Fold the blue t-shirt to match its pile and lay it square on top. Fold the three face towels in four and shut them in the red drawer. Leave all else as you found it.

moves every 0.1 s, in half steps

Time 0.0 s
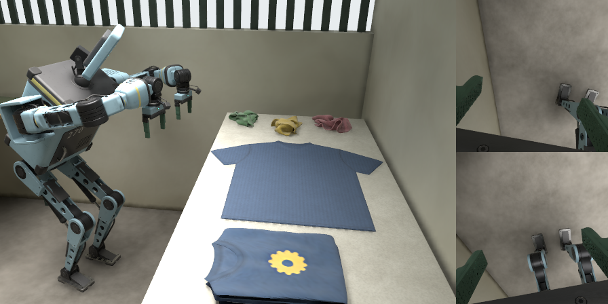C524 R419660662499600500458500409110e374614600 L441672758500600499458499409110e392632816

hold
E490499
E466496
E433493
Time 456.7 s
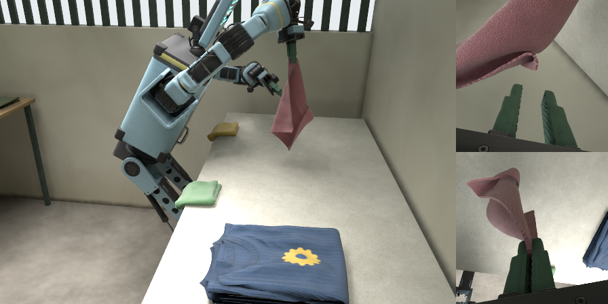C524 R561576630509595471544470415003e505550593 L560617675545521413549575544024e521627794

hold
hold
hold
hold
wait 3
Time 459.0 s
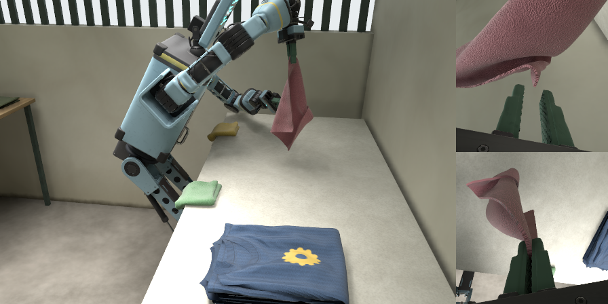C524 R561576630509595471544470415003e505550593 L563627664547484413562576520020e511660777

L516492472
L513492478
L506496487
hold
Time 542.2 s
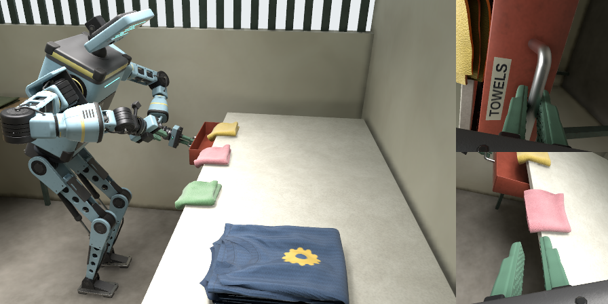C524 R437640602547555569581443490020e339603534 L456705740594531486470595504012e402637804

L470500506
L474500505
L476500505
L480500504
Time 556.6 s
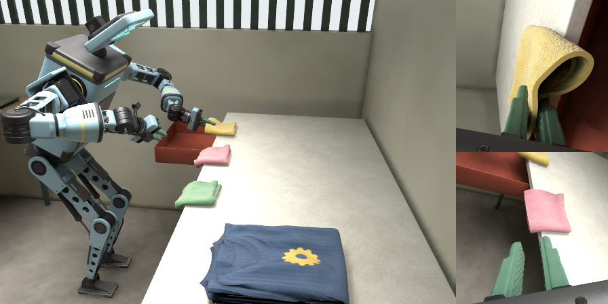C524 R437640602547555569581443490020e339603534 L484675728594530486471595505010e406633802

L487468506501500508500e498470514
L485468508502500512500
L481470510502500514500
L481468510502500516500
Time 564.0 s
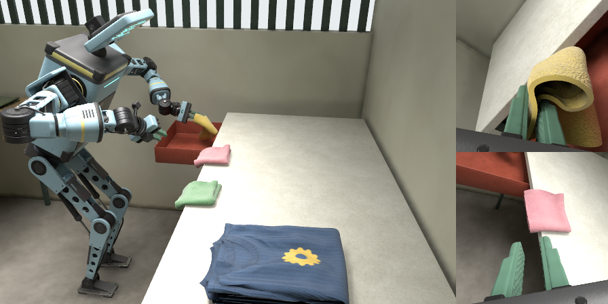C524 R437640602547555569581443490020e339603534 L469674756596524486472586457010e383621820

L517508510498500502500e510496497
L519510508
L519514506500500502500
L516522500501500504500
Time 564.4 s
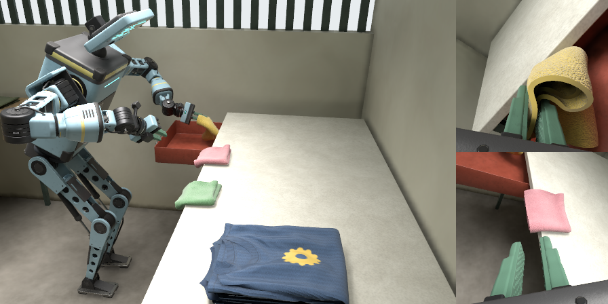C524 R437640602547555569581443490020e339603534 L473677757595526485470585457010e385621819

L514526496501498506500
L505524491501498508500
L494516483501500510500
L483510476503502510500
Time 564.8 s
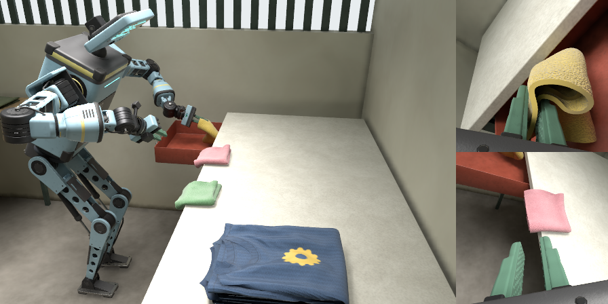C524 R437640602547555569581443490020e339603534 L473682755594532486465584458010e388623817

L478508471503502510500
L480508472503500512500
L485508476505502511500
L488510481505502509500
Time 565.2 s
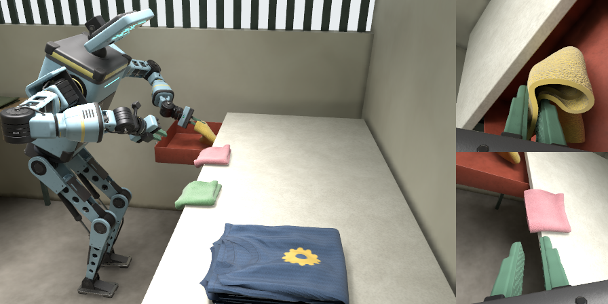C524 R437640602547555569581443490020e339603534 L470683750591539486459583462010e389624816

L488510483505502507500
L490510487505502507500
L493508489505502505500
L495504493502502504500
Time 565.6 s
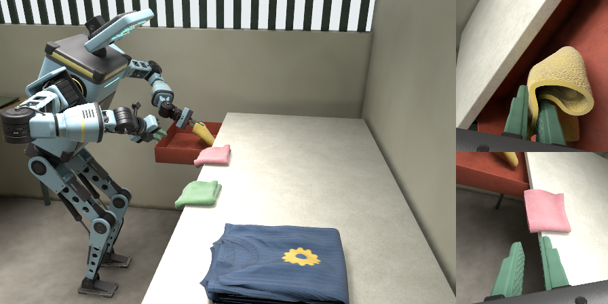C524 R437640602547555569581443490020e339603534 L467685746589543487455582466010e391625815

hold
hold
hold
hold
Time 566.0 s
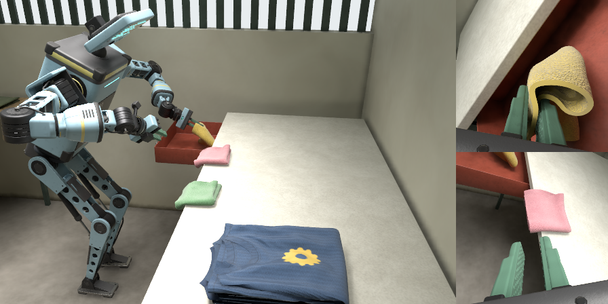C524 R437640602547555569581443490020e339603534 L467685746589544486454582466010e391625815

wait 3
L495502495504502501500
L490506487508504503500
L487508479512506502500
L487508475516508502500
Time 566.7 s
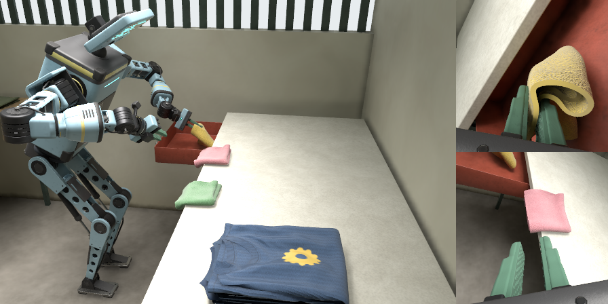C524 R437640602547555569581443490020e339603534 L466686744588545487453583471010e392626814

L484510470521510503500
L484514470523512505500e526508483
L484514470523512507500
L489514473521512507500
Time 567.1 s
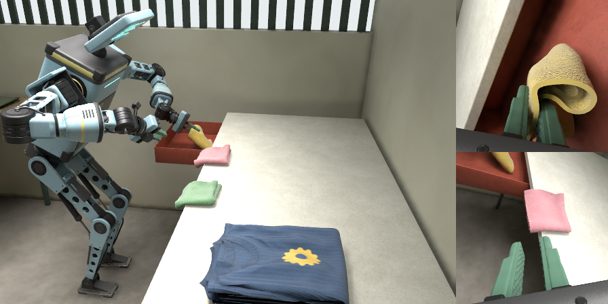C524 R437640602547555569581443490020e339603534 L462689737585550487448585489010e397629811

L491512477517510506500
L492510483513508504500
hold
L500502498
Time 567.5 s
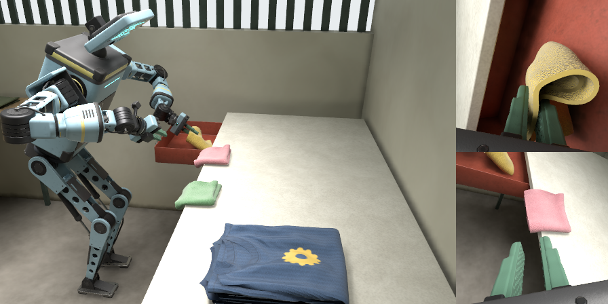C524 R437640602547555569581443490020e339603534 L461691734583554487445584499010e400630809

L500500500502500500500
hold
L500500498
hold
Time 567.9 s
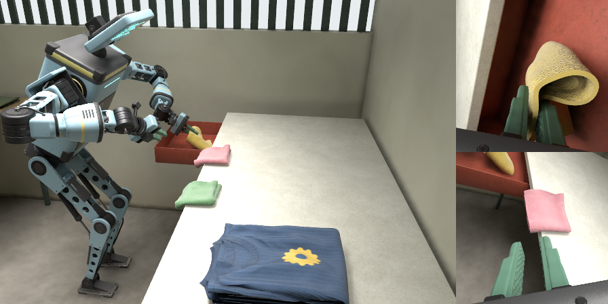C524 R437640602547555569581443490020e339603534 L461691733583554488445584500010e400630808

hold
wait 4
L497502494504502501500
L495504489507504505500
L490506481509506507500
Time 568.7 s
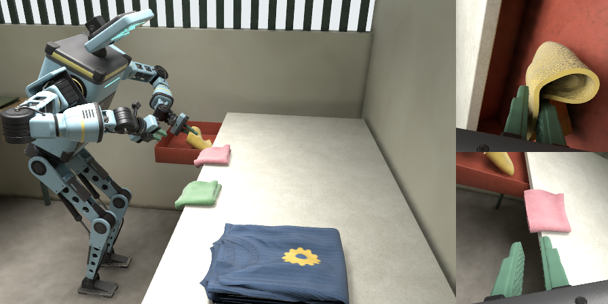C524 R437640602547555569581443490020e339603534 L460692732582556488444583502010e401631808

L487510477509506507500
L485514476509506509500
L485516474508504513500
L485516474506502513500
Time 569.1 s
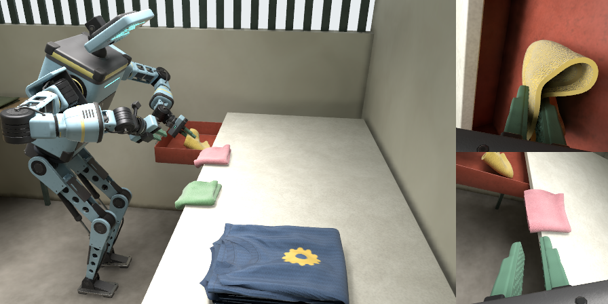C524 R437640602547555569581443490020e339603534 L457694728578561488440579508010e405633804

L487514477503502512500
L490514483503500510500e518502484
L493512489503500510500
hold
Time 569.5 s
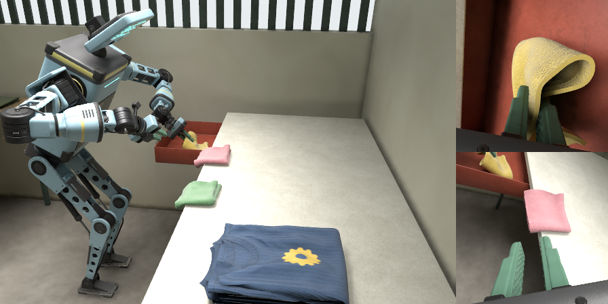C524 R437640602547555569581443490020e339603534 L455697723573567489434574510010e408634800

L498502498
hold
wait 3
L500502500
hold
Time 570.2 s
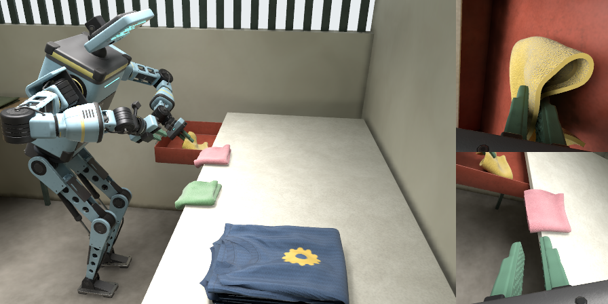C524 R437640602547555569581443490020e339603534 L455697723572568489433573511010e408634800

hold
L498500500
hold
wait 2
L499506496500500502500
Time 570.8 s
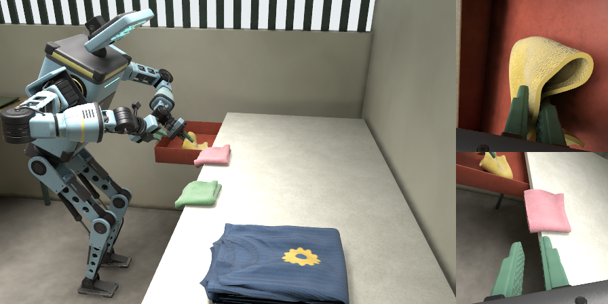C524 R437640602547555569581443490020e339603534 L454697723572568489433573511010e408634800

L497512492501500504500
L495518489501500508500
L494520485501500508500
L494522483501500508500
